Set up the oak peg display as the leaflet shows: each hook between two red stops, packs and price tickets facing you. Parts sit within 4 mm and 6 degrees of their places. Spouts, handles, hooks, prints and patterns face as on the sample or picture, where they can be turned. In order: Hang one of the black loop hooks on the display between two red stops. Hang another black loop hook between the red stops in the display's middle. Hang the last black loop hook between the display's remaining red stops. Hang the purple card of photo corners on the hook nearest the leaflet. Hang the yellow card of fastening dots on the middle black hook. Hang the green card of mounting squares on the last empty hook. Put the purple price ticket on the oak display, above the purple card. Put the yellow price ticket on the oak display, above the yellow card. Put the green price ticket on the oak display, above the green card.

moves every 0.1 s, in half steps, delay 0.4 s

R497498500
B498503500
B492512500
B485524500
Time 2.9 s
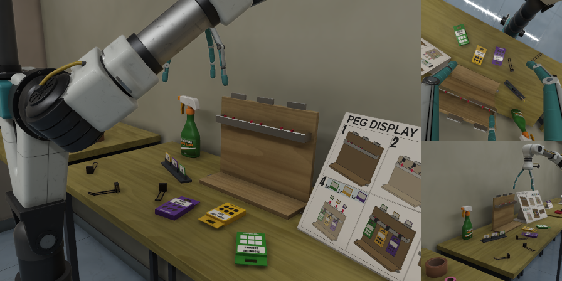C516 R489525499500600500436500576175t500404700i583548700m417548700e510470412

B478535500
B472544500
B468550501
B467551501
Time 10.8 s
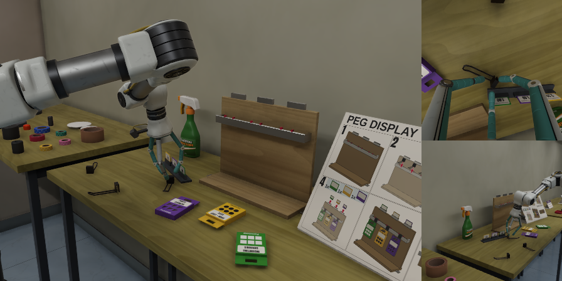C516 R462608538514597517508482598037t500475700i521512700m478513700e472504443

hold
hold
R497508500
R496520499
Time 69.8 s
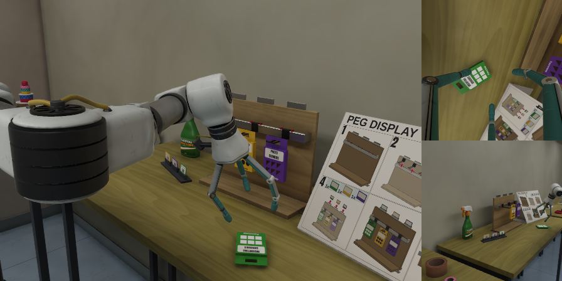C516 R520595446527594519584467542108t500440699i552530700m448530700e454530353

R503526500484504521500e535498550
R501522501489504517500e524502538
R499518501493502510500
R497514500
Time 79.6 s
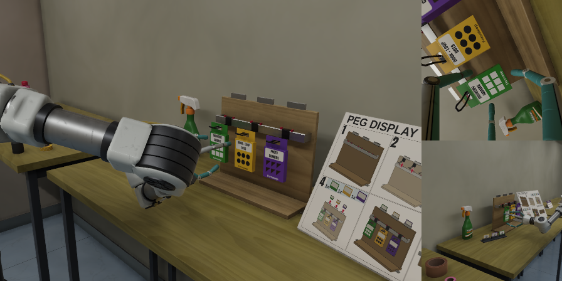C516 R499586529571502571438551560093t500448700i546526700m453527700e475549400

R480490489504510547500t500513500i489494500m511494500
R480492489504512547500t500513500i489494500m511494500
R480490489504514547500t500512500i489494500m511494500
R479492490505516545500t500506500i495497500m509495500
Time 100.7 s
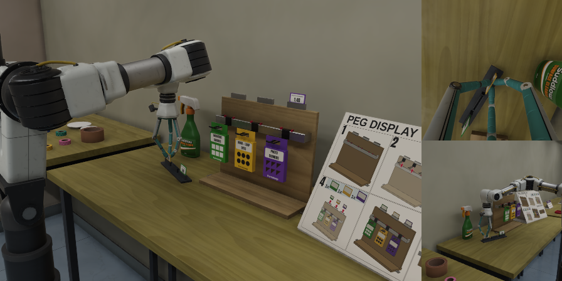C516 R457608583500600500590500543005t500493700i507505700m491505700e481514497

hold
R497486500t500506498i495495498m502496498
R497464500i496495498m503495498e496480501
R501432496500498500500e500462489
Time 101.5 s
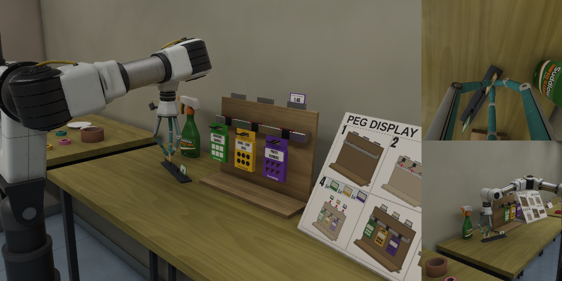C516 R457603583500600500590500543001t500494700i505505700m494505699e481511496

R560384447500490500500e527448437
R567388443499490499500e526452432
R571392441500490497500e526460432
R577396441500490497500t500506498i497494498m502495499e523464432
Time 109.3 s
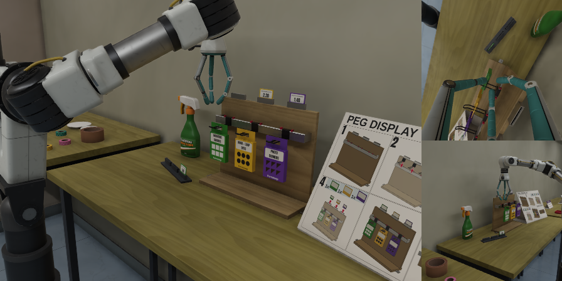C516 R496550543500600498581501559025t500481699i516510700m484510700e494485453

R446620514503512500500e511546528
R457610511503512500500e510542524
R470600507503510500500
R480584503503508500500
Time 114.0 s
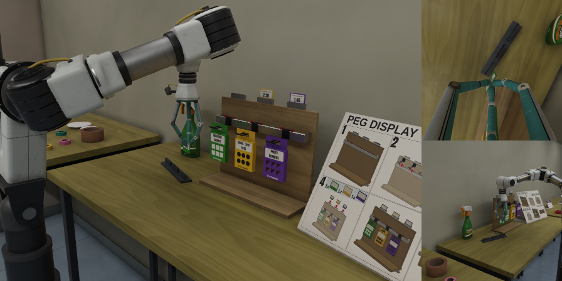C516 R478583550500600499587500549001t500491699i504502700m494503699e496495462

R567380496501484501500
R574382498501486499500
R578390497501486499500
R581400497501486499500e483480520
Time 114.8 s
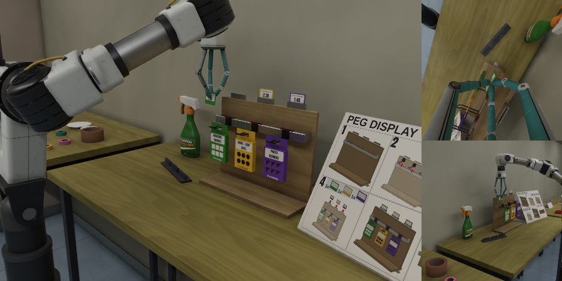C516 R499542549499600500577501564001t500491699i504502700m494503699e491484459

R547500499499496499500
R527514499
R508516500
hold
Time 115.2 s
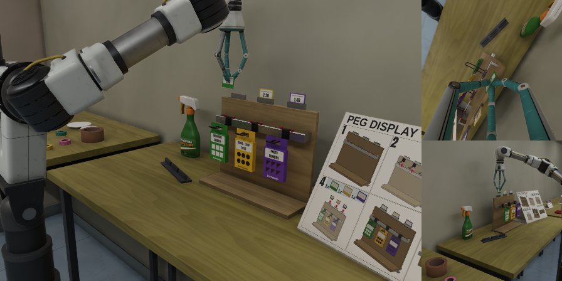C516 R513529549499600500573500569001t500491699i504502700m494503699e488482464

hold
hold
hold
hold
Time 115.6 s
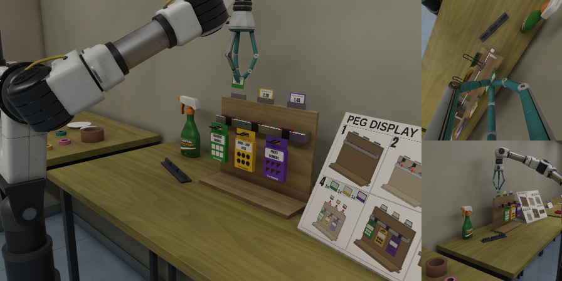C516 R519530549499600500572501570001t500491699i504502700m494503699e489484466

R496504499506502489500
R496512496512504480500
R494516494510504482500e517496449
R494518494
R494518500
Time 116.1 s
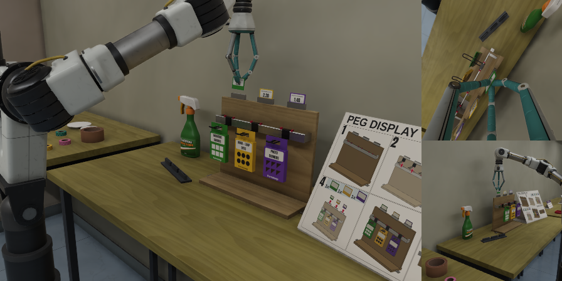C516 R520531549500600500572500570001t500491699i504502700m494503699e489484466

R496520504
R496514501
hold
hold
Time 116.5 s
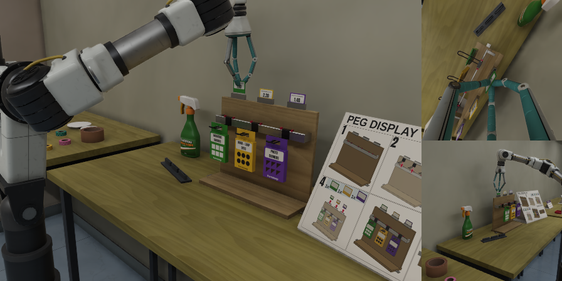C516 R520534548509599504573490568001t500491699i504502700m494503699e491483459

hold
hold
R496504501t500503499i495497498m504498499
R496508501t500502499i497498499m503499499
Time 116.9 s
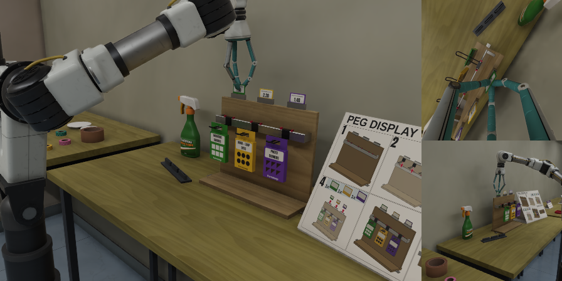C516 R520537548509599504573490568001t500491699i504502700m494503699e492484458

Rt500501500i499499500m501499500
Rt500499500i501500500m500500499
Rt500499500i501501500m499501500
Rt500498500i502501500m498501500
Rt500497500i502501500m498501500
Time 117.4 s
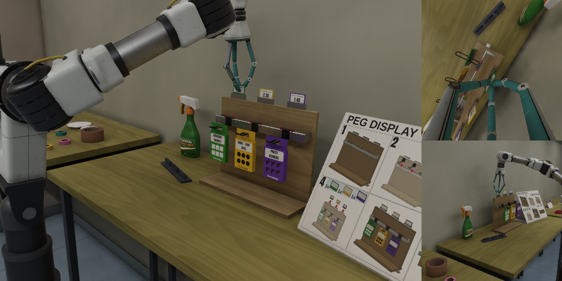C516 R520538549509599504573490568001t500490699i504502700m494503700e492485458

Rt500494500i506503500m494503500
Ri508505500m494504500
Rt500498500
hold
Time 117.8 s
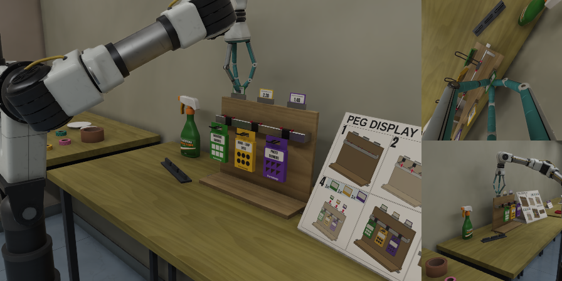C516 R520538549509599504573490568004t500489699i505503700m493504699e493485458

hold
Ri500500499
hold
hold
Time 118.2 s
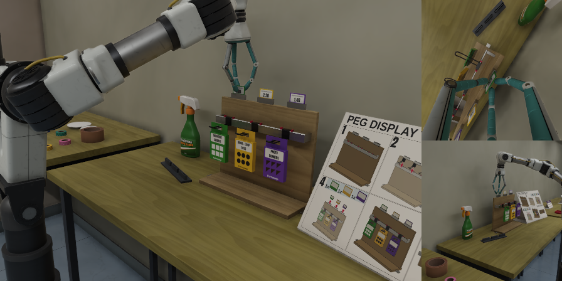C516 R520538549509600504573490568019t500483699i513508700m487508700e493485458

R494478500t500495500i505503500m495503500
R492458497501500499500t500489500i510505500m490506500
R483434489504500496500t500486500i513507500m487507500
R473420479506500494500t500490500i509505500m491505500e488466473
R469418471507500493500e486462463
R468424470507500493500
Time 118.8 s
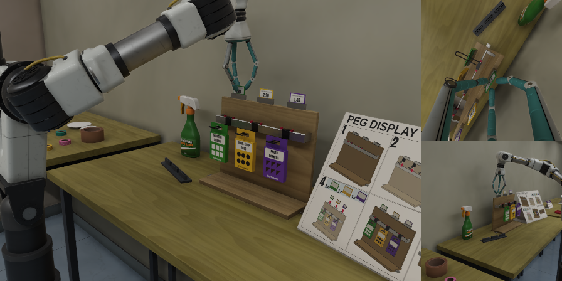C516 R520537549509600504573490568025t500481699i516510699m484509700e492485458

R471436476507500493500
R475448480504500493500
R480460486503500494500
R485470490503500497500
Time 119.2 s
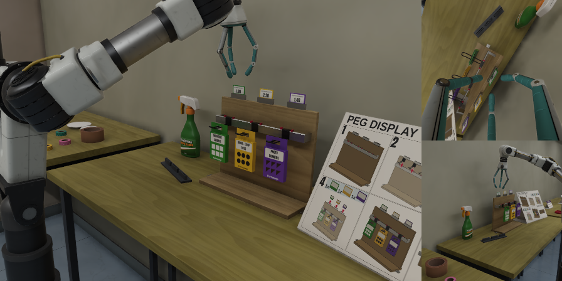C516 R516523545513599508572485568050t500469700i527515699m473516700e490478453

R490480493
hold
hold
hold
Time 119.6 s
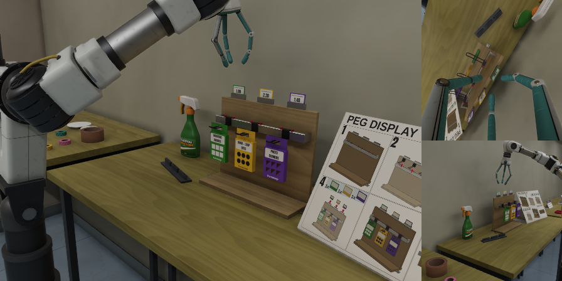C516 R513516542516598511572481567050t500469700i527516699m473516700e489475449

hold
hold
hold
hold
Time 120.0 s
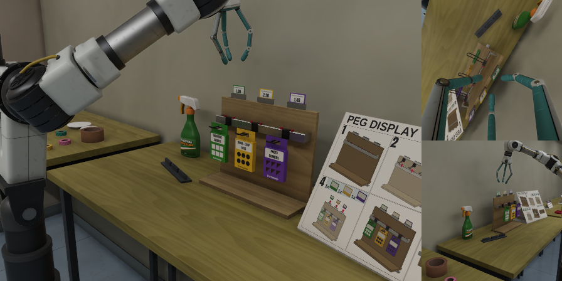C516 R513514542516598512571480567050t500469700i527516699m473516700e489475448

hold
hold
hold
hold
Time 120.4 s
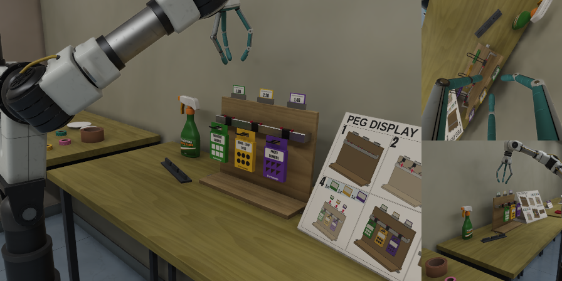C516 R513514542516598512571481567050t500469700i527516699m473516700e488475448

hold
hold
hold
hold
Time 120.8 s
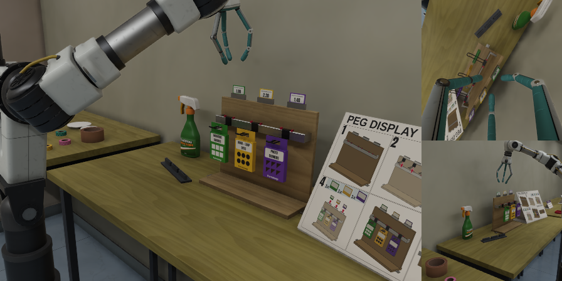C516 R513514542516598512571481567050t500469700i527516699m473516700e488475448

done
